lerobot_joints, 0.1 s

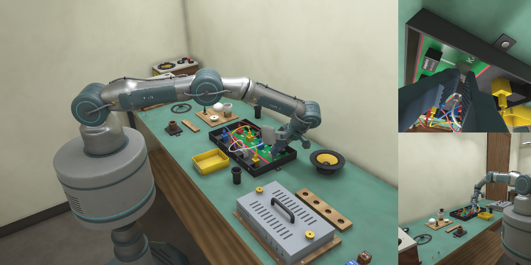R joints 51 79 37 20 89 -138, 509 -463 48, 2 53 -85, -99 13 6, 9. Torso joints 252. Base. Camera -428 -949 784, 62 60 -51, 65 -75 -10
{"j1.pos": 51.4, "j2.pos": 79.4, "j3.pos": 37.5, "j4.pos": 20.4, "j5.pos": 88.6, "j6.pos": -138.2, "grip.pos": 10, "t1.pos": 252.5, "forward.pos": 0.0, "left.pos": 0.0, "turn_left.pos": 0.0}

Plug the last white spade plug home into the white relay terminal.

{"j1.pos": 51.1, "j2.pos": 78.6, "j3.pos": 39.0, "j4.pos": 19.7, "j5.pos": 87.5, "j6.pos": -137.9, "grip.pos": 21, "t1.pos": 252.2, "forward.pos": 0.0, "left.pos": -0.1, "turn_left.pos": 0.0}
